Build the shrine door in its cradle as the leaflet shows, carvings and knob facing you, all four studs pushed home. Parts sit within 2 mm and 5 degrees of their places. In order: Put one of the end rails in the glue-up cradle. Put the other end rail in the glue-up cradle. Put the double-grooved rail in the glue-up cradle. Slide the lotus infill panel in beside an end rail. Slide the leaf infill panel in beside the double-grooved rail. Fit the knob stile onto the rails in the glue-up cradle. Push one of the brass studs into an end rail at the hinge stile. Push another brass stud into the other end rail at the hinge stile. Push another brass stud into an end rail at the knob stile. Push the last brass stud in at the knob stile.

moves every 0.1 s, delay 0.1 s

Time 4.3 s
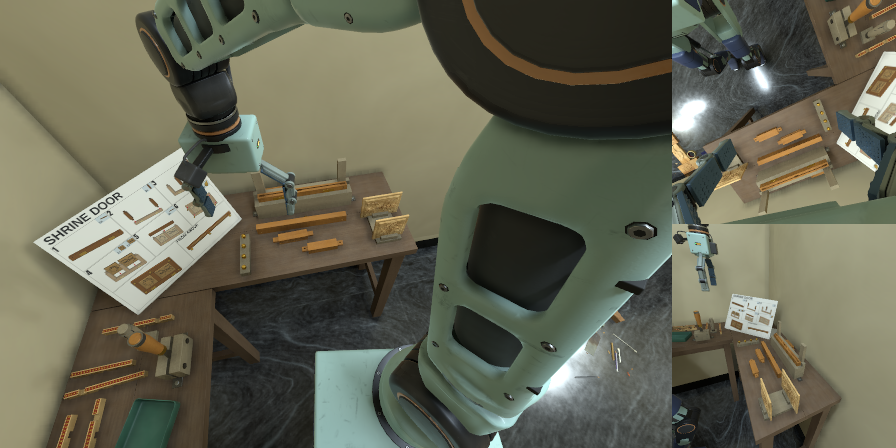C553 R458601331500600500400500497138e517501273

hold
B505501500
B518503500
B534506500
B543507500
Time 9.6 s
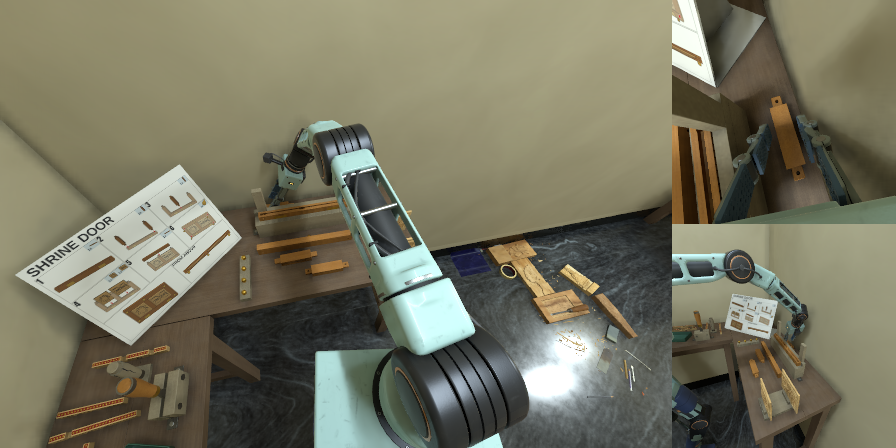C553 R441686413450586499485492599041e501577343

R497518500
R500510501
hold
hold
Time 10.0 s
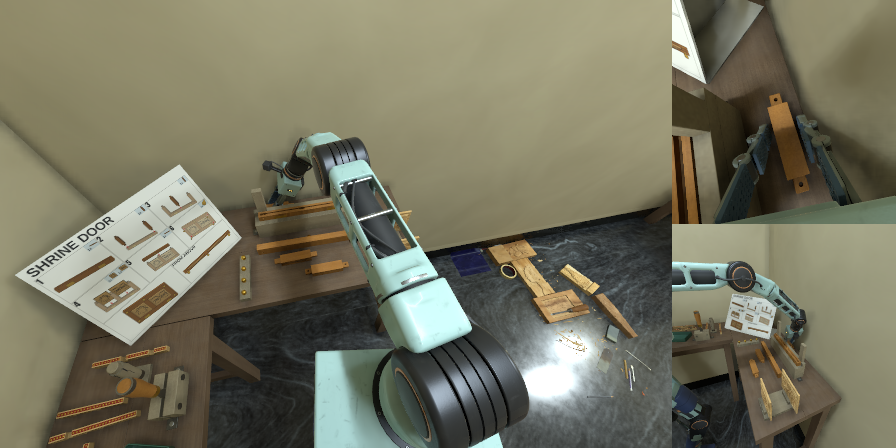C553 R440692413450586499485492599041e500584344

hold
R500500500500500500477
hold
hold
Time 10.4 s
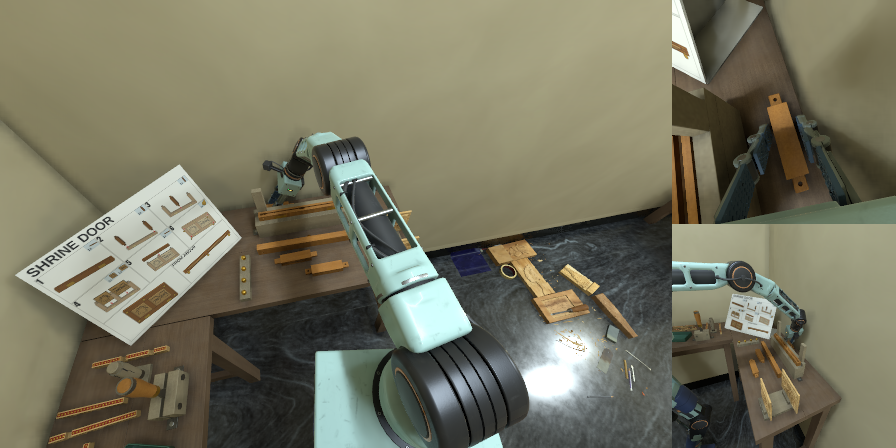C553 R440692413449586499485492599037e500584344

hold
hold
hold
hold
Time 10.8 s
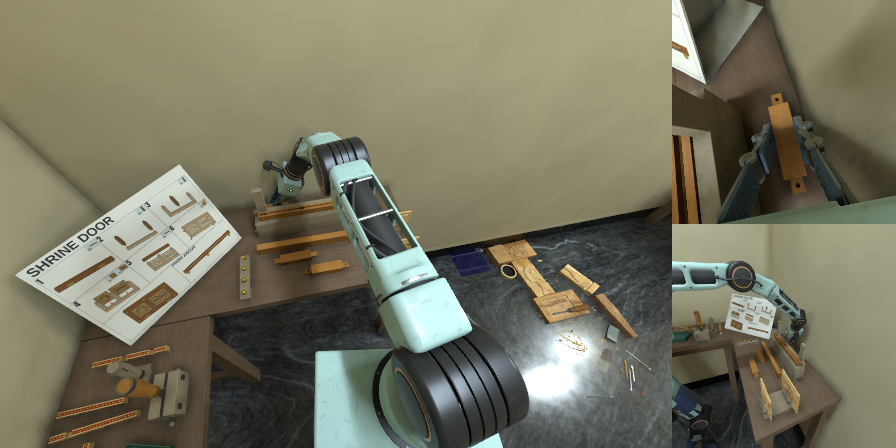C553 R440692413449586499485492599029e500584344

hold
R500490500499499500500
R500478500498499500500
R500463502497498499500
R500454501496497499500
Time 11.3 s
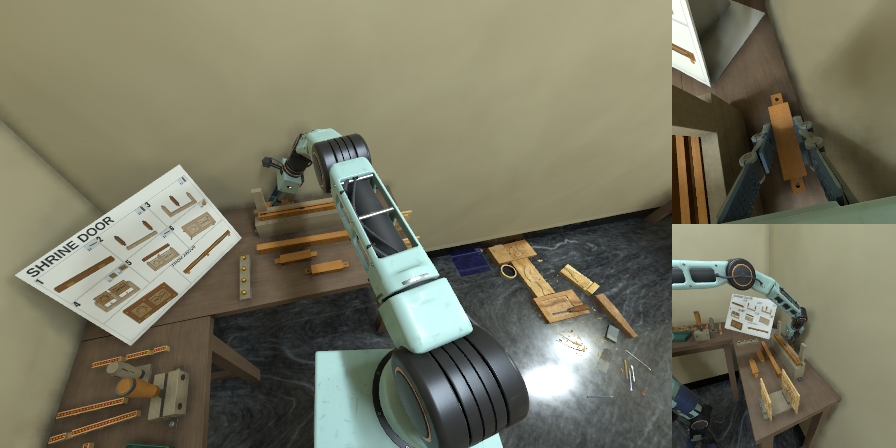C553 R440689413449586498484493598029e500581343

R499452501496497499500
R501460501497496498500
R508473501504494497500
R516481501510490494500
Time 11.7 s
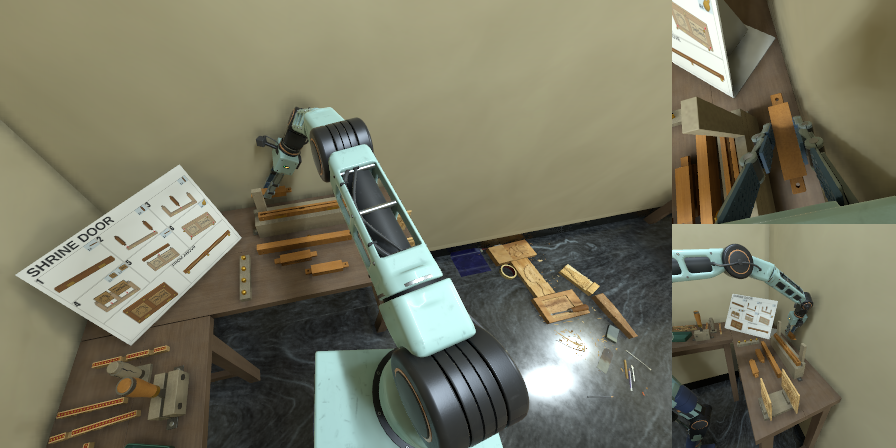C553 R440669413451587492480498598029e500573342

R526487496512488492500
R532491493513489492500
R538488490513489492500
R539487488513489492500
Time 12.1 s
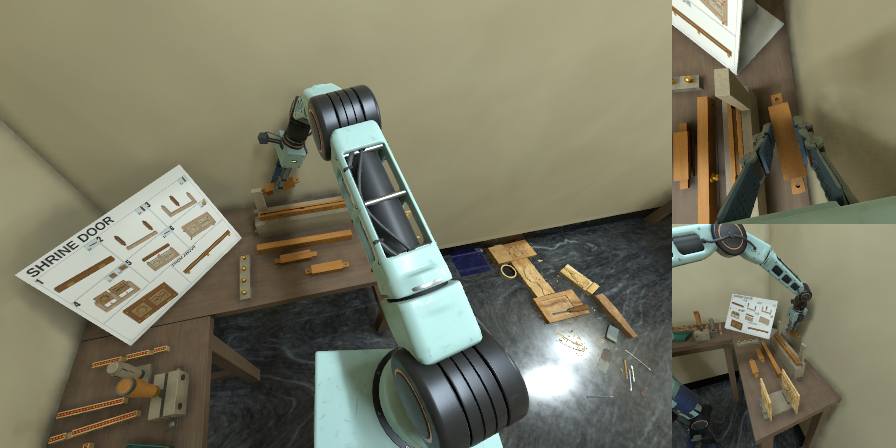C553 R450663412460592501465484592029e501556338

R537488487512489491500e504461479
R535488486511489490500
R532488486511489491500
R531489486512489491500
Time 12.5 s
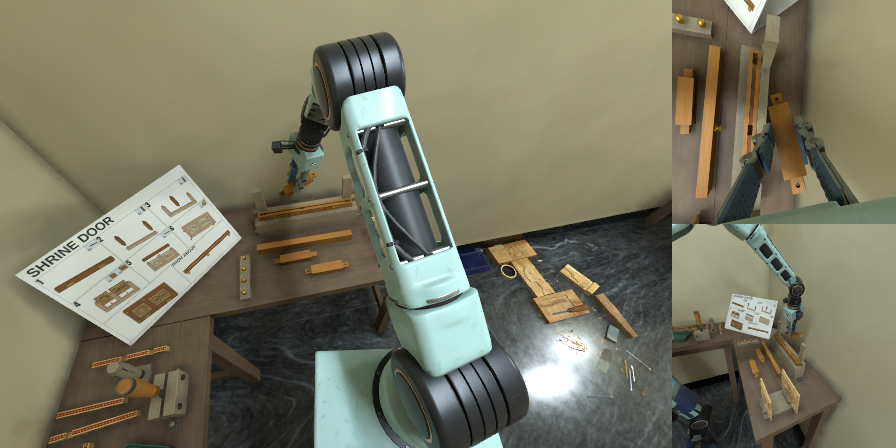C553 R466657407470595513448472581029e504539329

R529490487512489491500
R527491487511489491500
R525493489511489491500
R523495491512489491500
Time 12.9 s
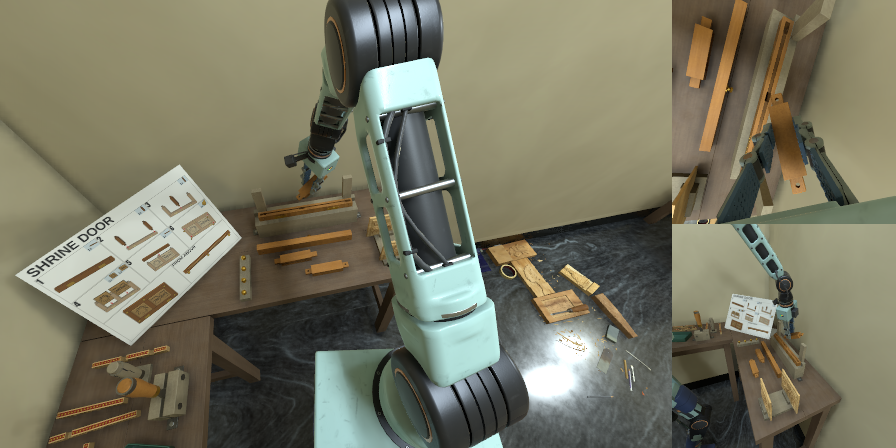C553 R479653401479594526431466564029e508526320

R522496492512489491500
R522497492512489491500
R521499494512489491500
R520500496512489491500
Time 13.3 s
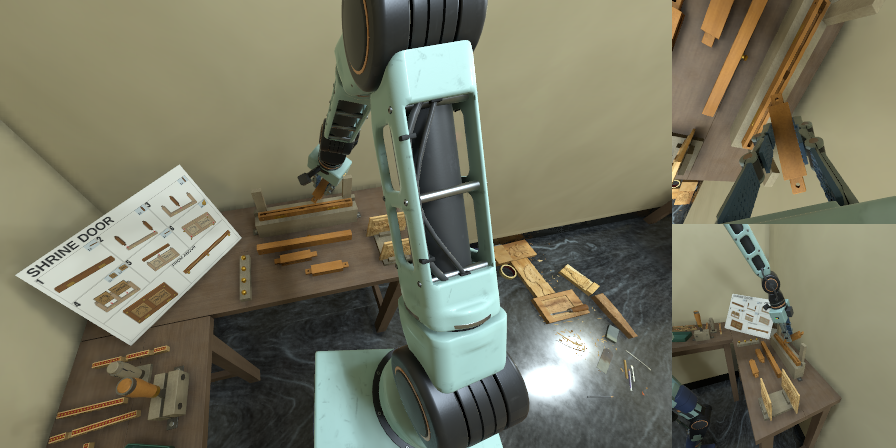C553 R489651397485590541418466545029e513520314

R519501499512490491500
R519503499513490492500
R517504500513490492500
R516505501513490492500
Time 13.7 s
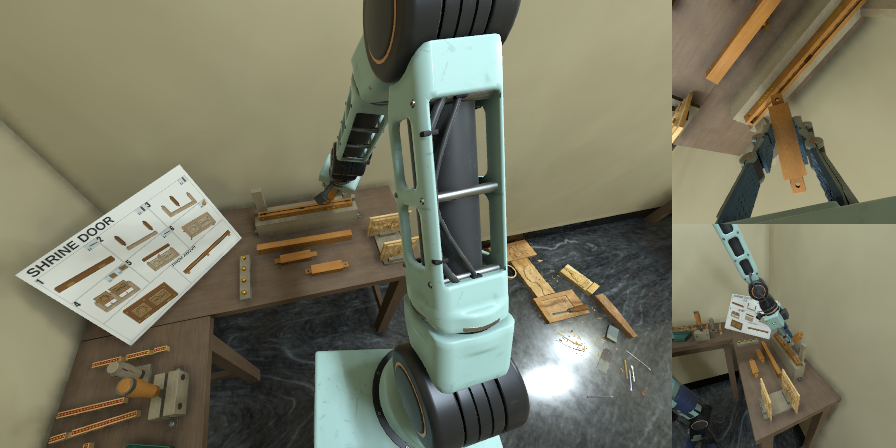C553 R498652396489582555408471525029e517518314

R515506502513490492500
R513506502513490492500
R512506502513490491500
R510506503513490491500
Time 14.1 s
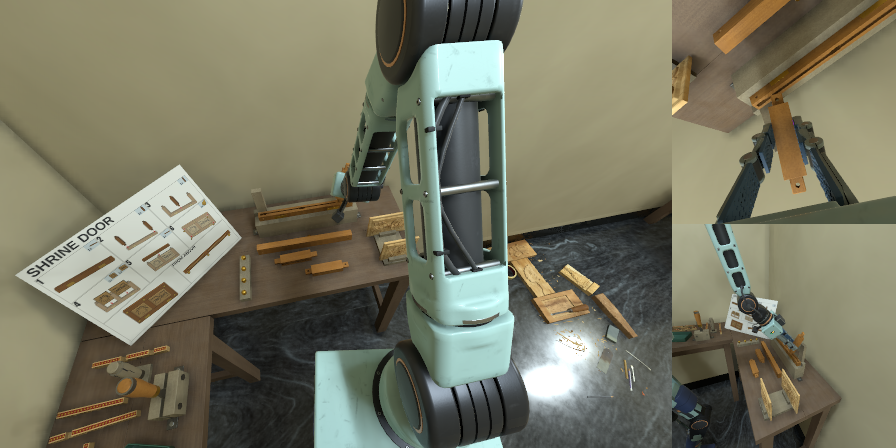C553 R504654397489571569402480505029e519522318

R508507503513490492500
R507507503513491492500
R504506502513491493500
R502504501511493494500
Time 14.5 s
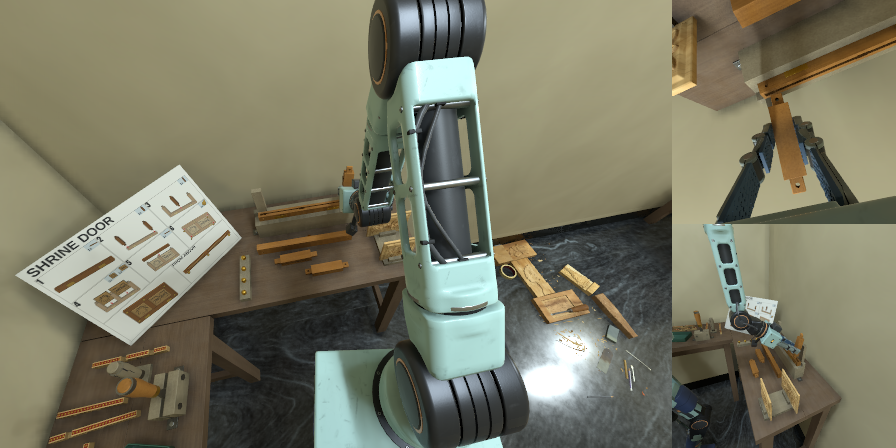C553 R508657398486558580401493487029e518529326

R501502500506496497500
R500500500502499499500
hold
hold
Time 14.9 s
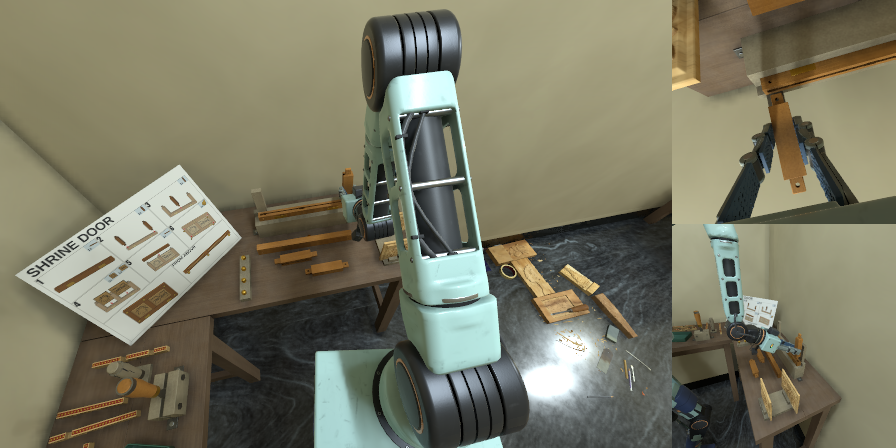C553 R508658398483551584402500480029e517535330

hold
R501501501
R501503503500499500500
R502504504
R502504504499498501500
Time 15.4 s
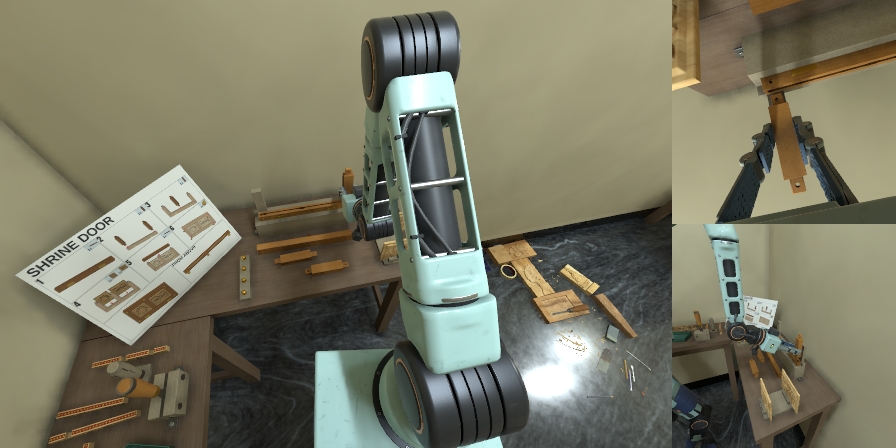C553 R508658399482550585402501479029e517535330

R502504503
R502504502
R500505501
R500505500
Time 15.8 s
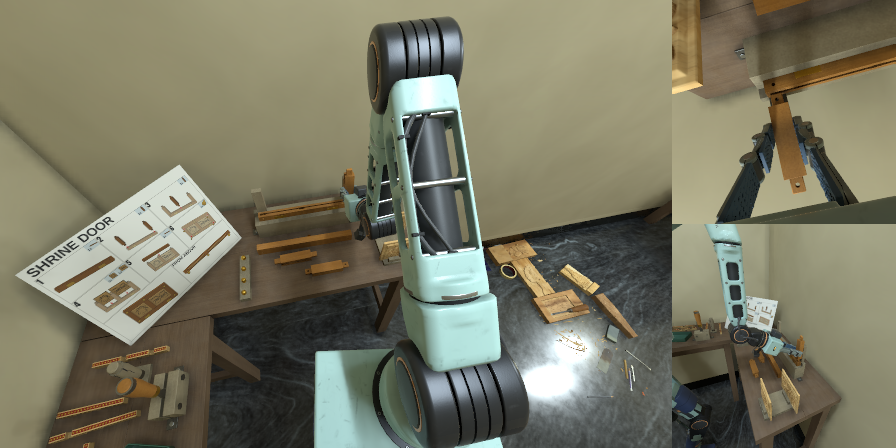C553 R509660400480551584403499478029e519537332

R500506500
R500506500
R500506500
R500505500
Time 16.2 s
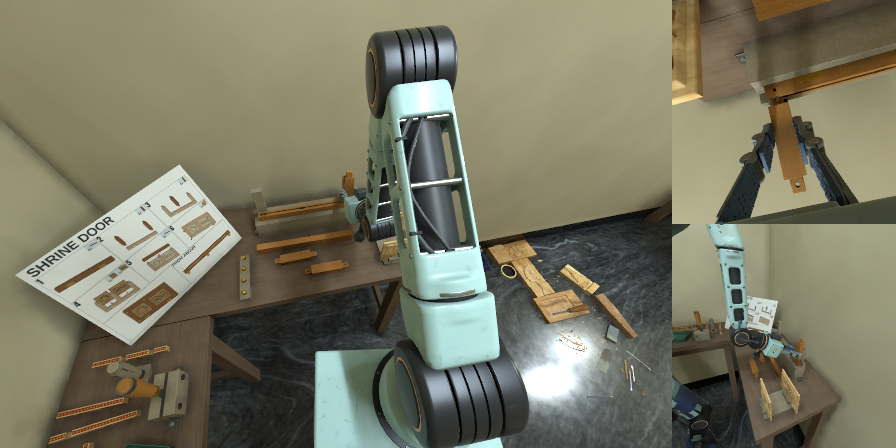C553 R509662400480551584403499478029e519539333

R500505500
R500505500
R500505500
R500504499
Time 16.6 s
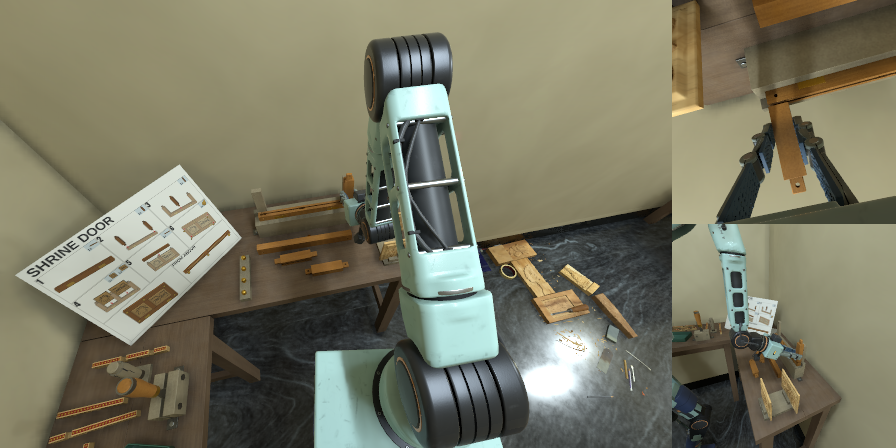C553 R509665401481551584403500478029e519542335

hold
R500502499
hold
R500500500500500500500
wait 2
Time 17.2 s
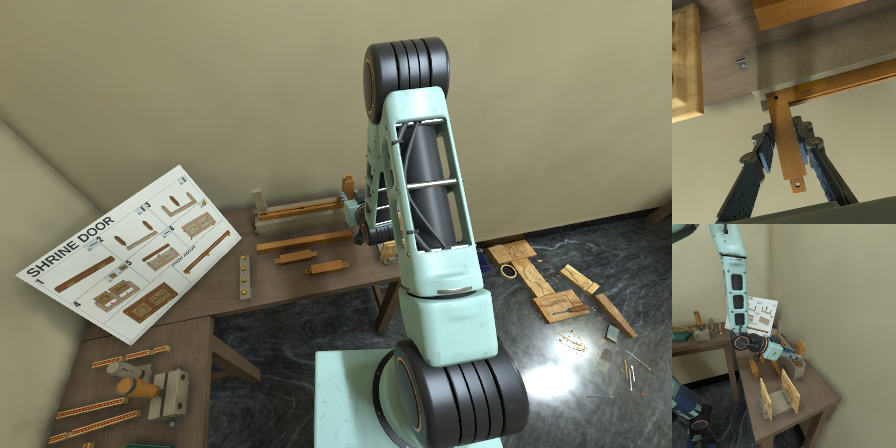C553 R509666401481550584403499478029e519543336

hold
hold
R500500500500500500513
hold
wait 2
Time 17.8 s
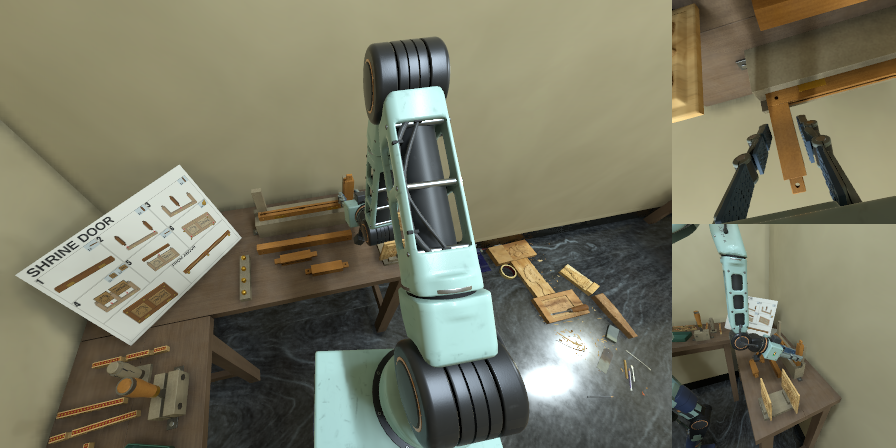C553 R509666400481550584403499478042e519543336

R501498496
R503494488
R504491483498498498506
R504493484494496495500
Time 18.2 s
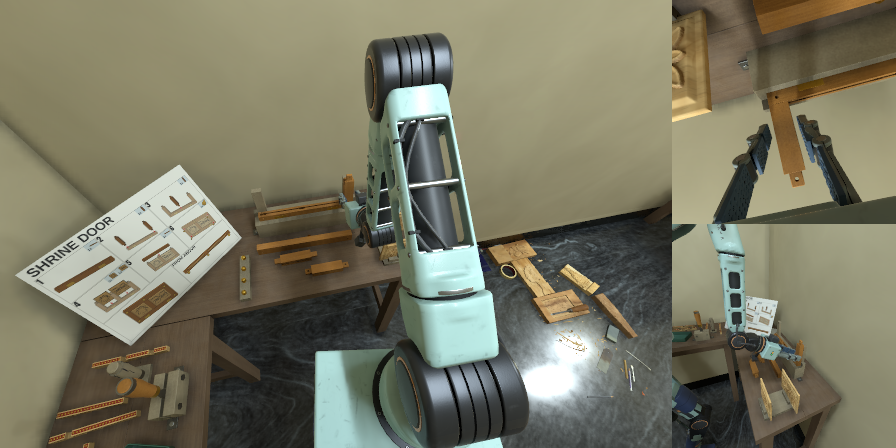C553 R510664397480551584403500477042e519541335

R502495489492494492500
R499499493490492489500
R498502494488491488500
R496503494488491488500
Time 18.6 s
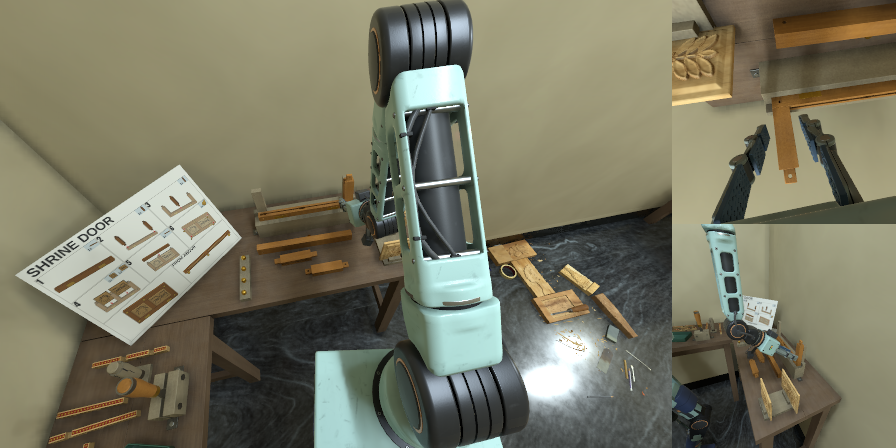C553 R511662393480562576405508469048e519532328

R496503494488491488500
R496504494489491487500
R495505494489491487500
R494506493489491488500
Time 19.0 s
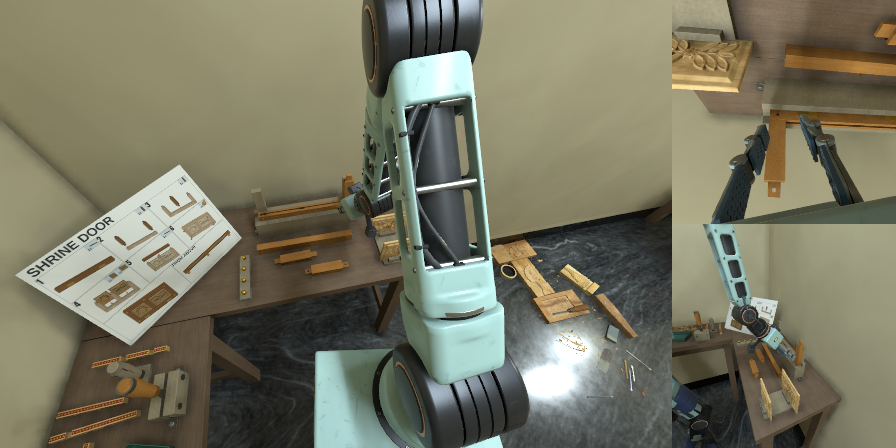C553 R509664390483577561413518454048e516526322

R494505492489491488500
R493506491489491487500
R493507491489491487500
R493508490490490487500
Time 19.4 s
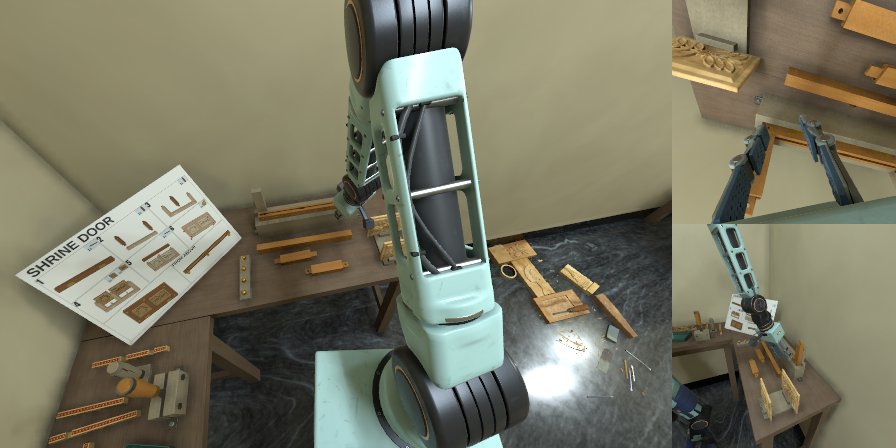C553 R506666387492589546425524439048e512524319

R493507489490490487500
R492507487490490487500
R492506486490490487500
R492506485491490487500
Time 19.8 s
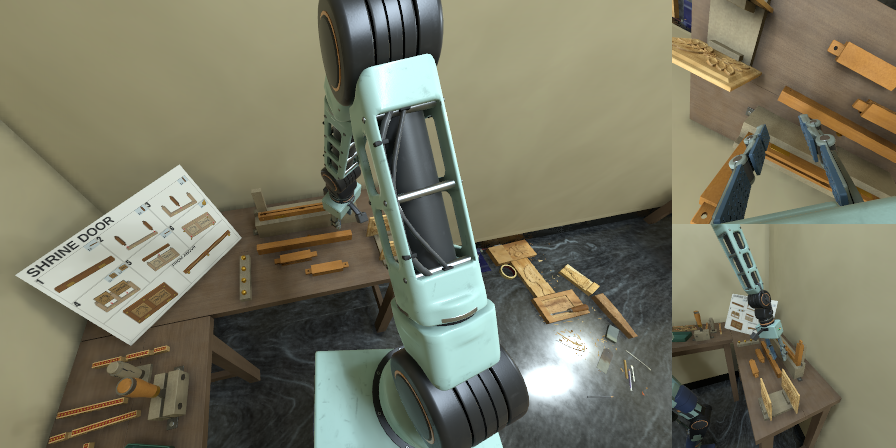C553 R503670381506595529443527423048e507526319

R491506484491490487500
R491507482491490486500
R491506481491490486500
R490506479492490487500
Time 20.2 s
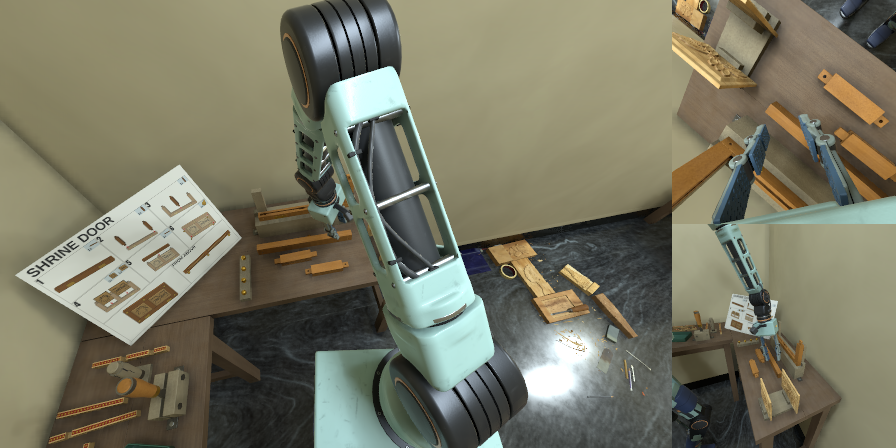C553 R499673373522596518461526412048e498529318

R490506478492489487500
R490506477492489486500
R489506477492489486500
R489507478492490486500
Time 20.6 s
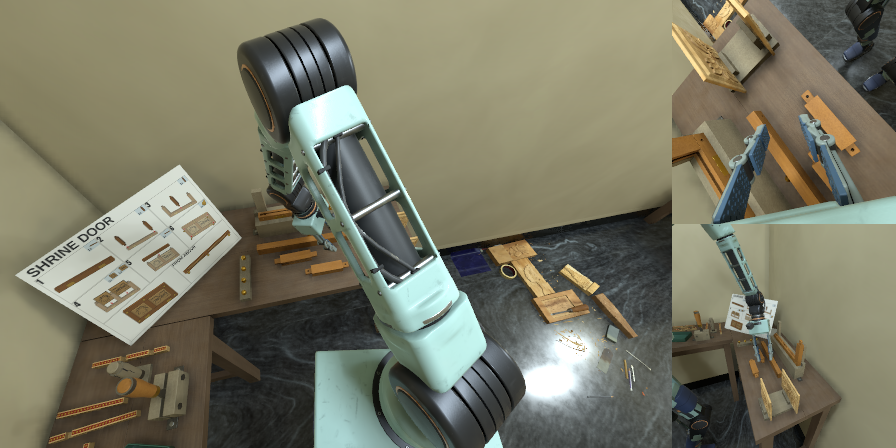C553 R495675364539591511481520404048e488534316

R490508479492489486500
R491508481493489487500
R492508482493489487500
R493509485493489486500
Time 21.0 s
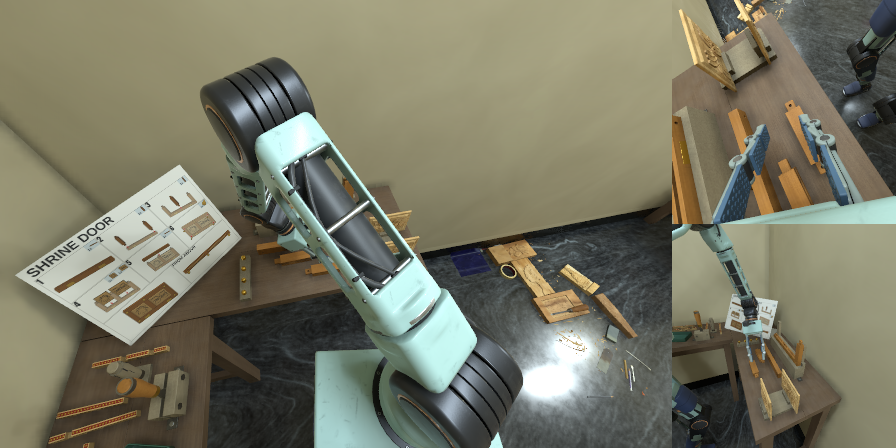C553 R491678355555583509500511401048e478541315

R494509489494489486500
R497508493495490488500
R499506497496492491500
hold
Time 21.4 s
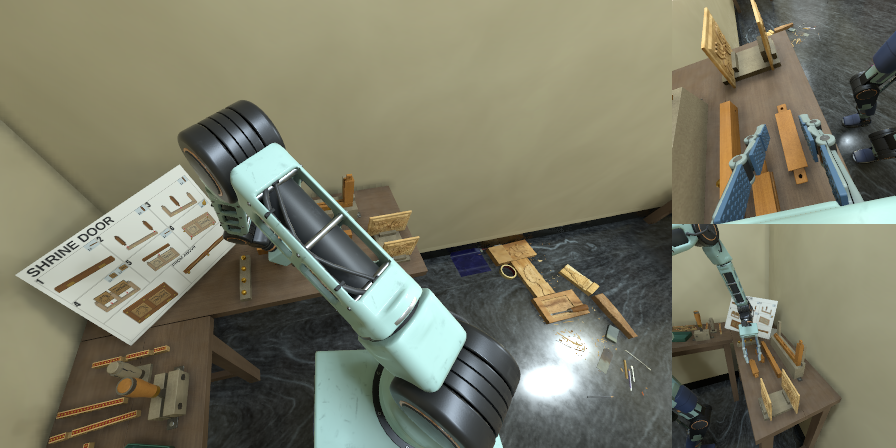C553 R489681351568572512517500401048e469552313

hold
R500500500
hold
R500503500
R502508500
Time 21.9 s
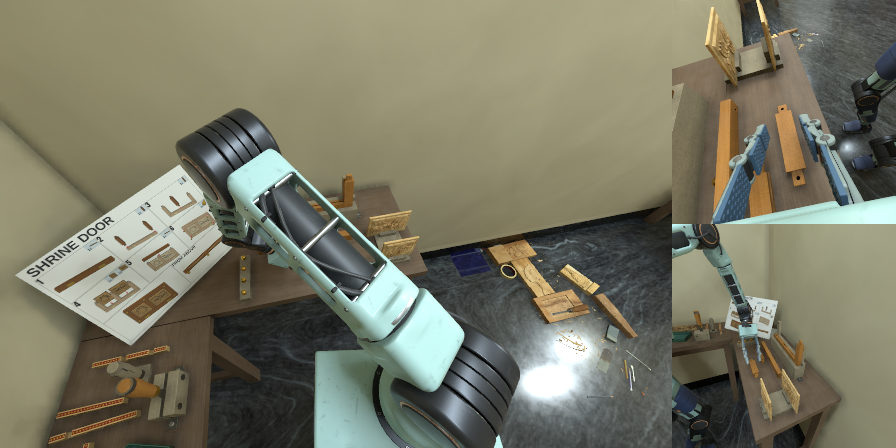C553 R489682351570571513519499402048e467554313

R504514500500499500500
R503519500
R502520500
R501517500
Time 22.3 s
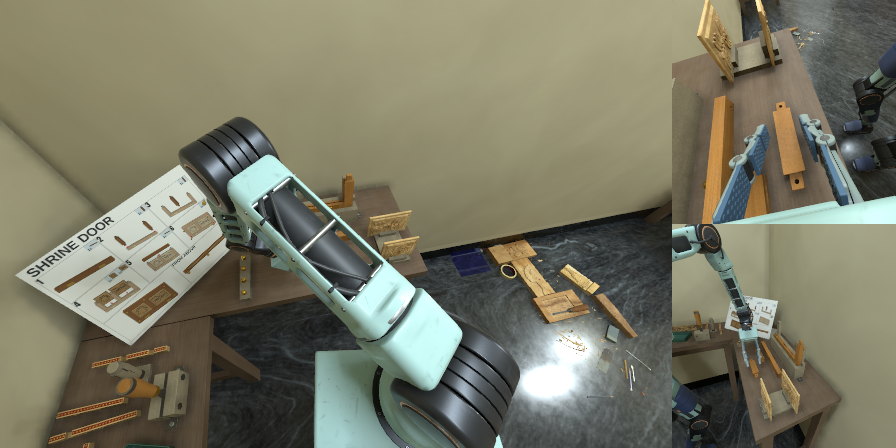C553 R490686351570570513520499402048e466558314

R500512500
hold
R500501500
hold
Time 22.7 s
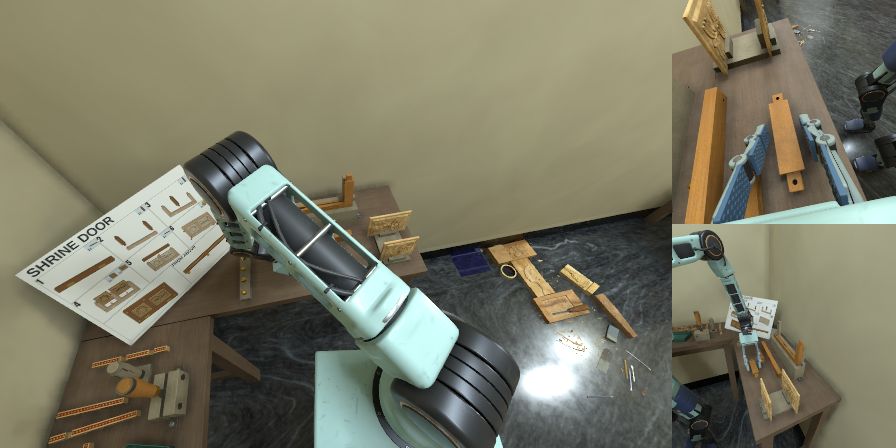C553 R490693351570570513520499402048e464563314

hold
R500500500500500500470
hold
hold
hold
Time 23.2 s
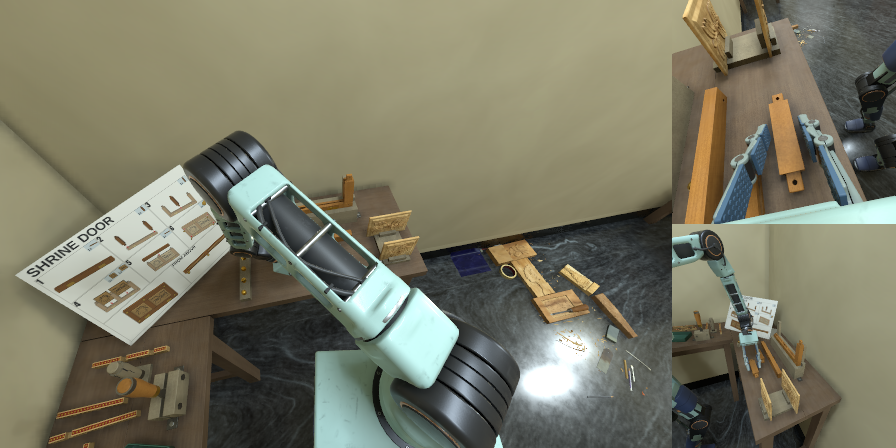C553 R490693351570571513520499402040e464563314

hold
hold
hold
hold
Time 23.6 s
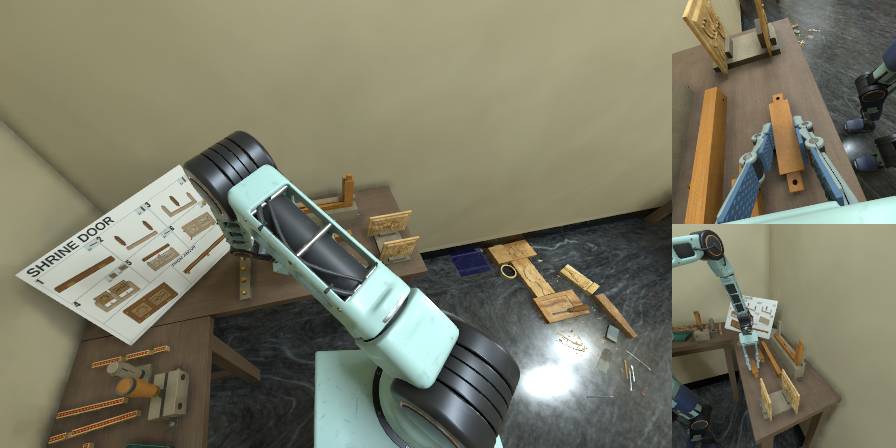C553 R490693351570571513520499402029e464563314

R500491500
R500483501500501501500
R496481503501505506500
R492484505501509512500
